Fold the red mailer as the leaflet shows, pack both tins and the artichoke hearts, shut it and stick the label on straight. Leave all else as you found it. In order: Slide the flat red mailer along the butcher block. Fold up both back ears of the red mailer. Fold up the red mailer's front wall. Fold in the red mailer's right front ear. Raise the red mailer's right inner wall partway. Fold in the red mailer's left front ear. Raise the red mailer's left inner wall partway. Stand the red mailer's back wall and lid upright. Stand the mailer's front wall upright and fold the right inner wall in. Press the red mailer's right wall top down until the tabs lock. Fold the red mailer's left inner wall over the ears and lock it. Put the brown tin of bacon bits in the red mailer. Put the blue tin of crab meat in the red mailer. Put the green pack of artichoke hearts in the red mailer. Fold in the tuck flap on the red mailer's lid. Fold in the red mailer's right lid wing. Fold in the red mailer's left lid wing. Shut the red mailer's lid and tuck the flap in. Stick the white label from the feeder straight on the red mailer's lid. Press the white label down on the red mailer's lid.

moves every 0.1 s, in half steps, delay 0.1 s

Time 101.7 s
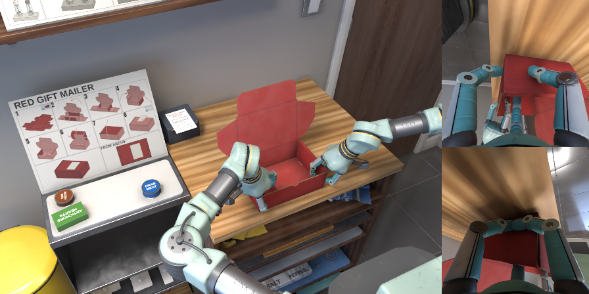C544 R571736464461590521446496416005t500491640i509498635m498513643e660661443 L523731437524594526411510545053t500533645i527484645m464483646e476681361

L493522499511542530500i498502500
L491516510510524518500t500495499i495503499m509502498
L491510519505510507500t500496500m508502499
L494506518501502502500t500498501i499501501m506501500
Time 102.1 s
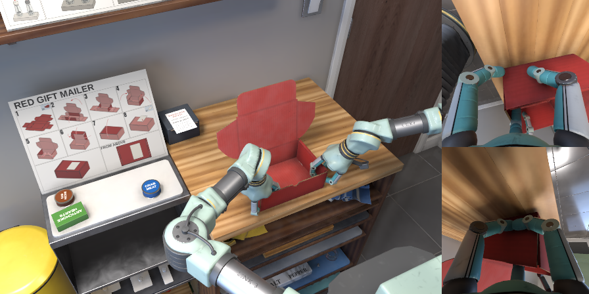C544 R571736464461590521446496416005t500491640i509498635m498513643e660661443 L521734436511596526427491567047t500530644i524486645m468484645e477678362

Lt500501502i502499501m503501500
Lt500503501i503498501m501501500
Lt500504502i503498501m500501500
Li503498501
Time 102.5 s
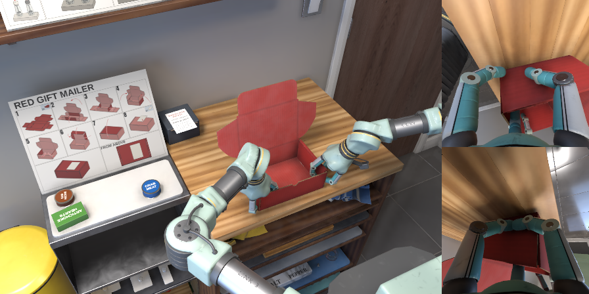C544 R571736464461590521445496416005t500491640i509498635m498513643e660661443 L520735438511596526427490567043t500527644i524486645m471483646e478678363

hold
L501502502t500494499i490506497m511507497
L499502503502502499500t500489496i483510493m518511494
L498502501t500486495i482510492m520512493
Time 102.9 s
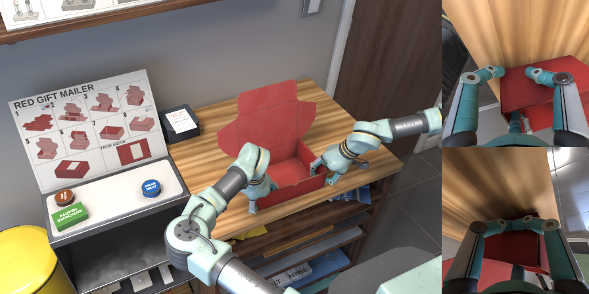C544 R571736464461590521445496416005t500491640i509498635m498513643e660661443 L520735438511596526427490567040t500527645i522488645m473484645e478678363

L500502500503498497500t500486495i486508494m518511493
L502502499502496495500t500486495m518511492
L502502499502494495500t500486495i489504495m519512491
L502502499502496495500t500486495i488503495m519513491
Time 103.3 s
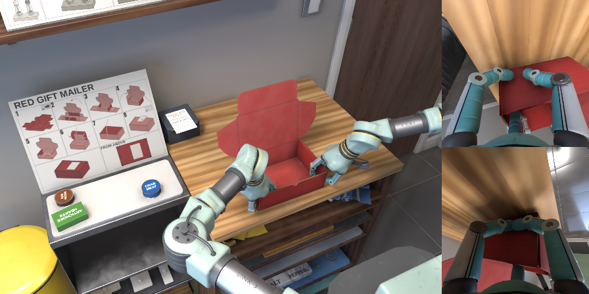C544 R571736464461590521445496416005t500491640i509498635m498513643e660661443 L519735439512595528425490566026t500523644i513496641m478486645e477679362

L502502499503496497500t500486494i488503494m519513490
L502502499503496497500t500486494i487503494m520513490
L501502497503496497500t500486494i487503493m521514489
L501502497502494495500t500485493i486503492m522515488
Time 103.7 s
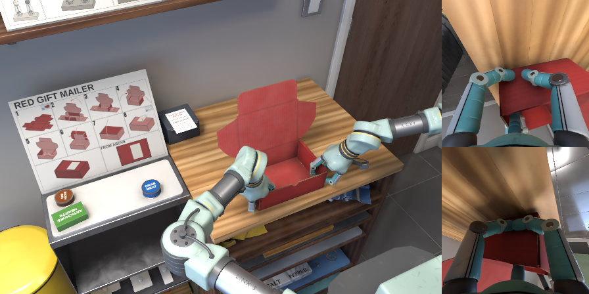C544 R571736464461590521445496416005t500491640i509498635m498513643e660661443 L519735439512595530423490563023t500520644i512498641m478485645e476680361

L499502498502494495500
L499502498501490493500t500485492i485503491m524516486
L497500499501484491500
L497500499500480489500t500485492i485502491m525517485
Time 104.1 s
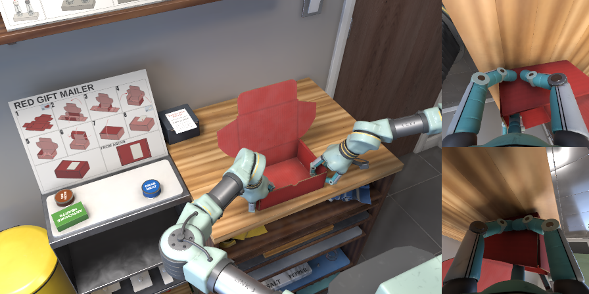C544 R571736464461590521445496416005t500491640i509498635m498513643e660661443 L519735438514594532420492559020t500517643i511501639m478485644e475681360

L496500500500478489500i485501492m526518484
L496500500500478489500i485501492m527520483
L495500498500478489500t500488493i485500491m527522481
L495500498501476491500i484500491m528523480
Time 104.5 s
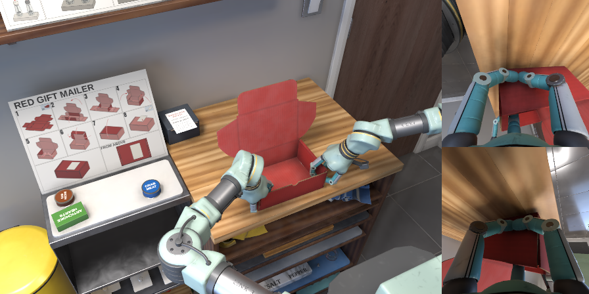C544 R571736464461590521445496416005t500491640i509498635m498513643e660661443 L519735438516593534412498548016t500513641i509503638m480483644e474683358

L495500498501476493500t500488493i483499491m527524480
L495500498502474495500i483499490m528525478
L495500498503474497500i482499490
L495498498503474497500m526527479
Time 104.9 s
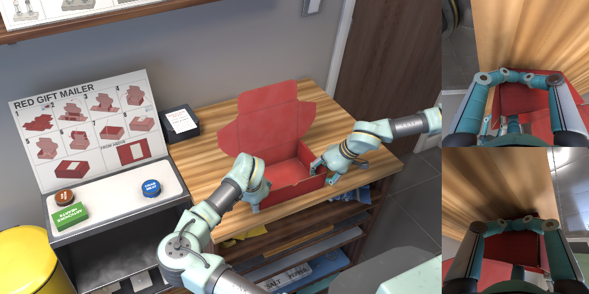C544 R571736464461590521446496416005t500491640i509498635m498513643e660661443 L519735438515592537406501535015t500512640i508504637m483482644e474685357

L495498498501476497500t500488493i482497491m523526480
L493498499502476495500m521525482
L495498498502474495500t500483491i477500488m522526481
L497502499503480497500i480505488m518520485
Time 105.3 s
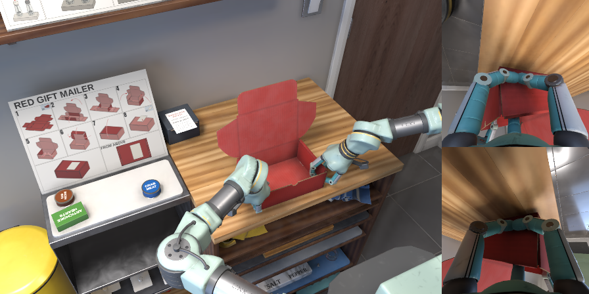C544 R571736464461590521446496416005t500491640i509498635m498513643e660661443 L519736438511591540402503521005t500510640i507503637m491490640e474686357

L497508499t500484491i479505487m519521484
L496516500t500482489i477506485m520522482
L496522500t500481489i475506484m520523482
L496524500t500480488
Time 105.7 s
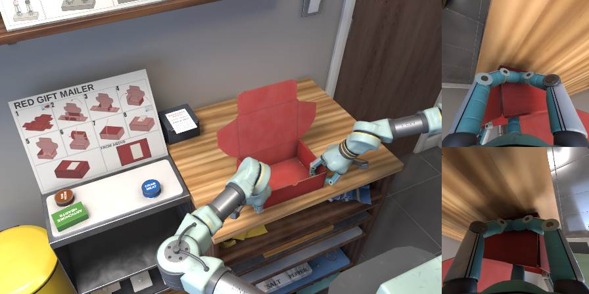C544 R571736464461590521446496416005t500491640i509498635m498513643e660661443 L519736438509590542401503514004t500509641i507504638m492490641e473687356

L496526500497498499500i476506485m523520480
hold
L496526500t500480487
Li475506484
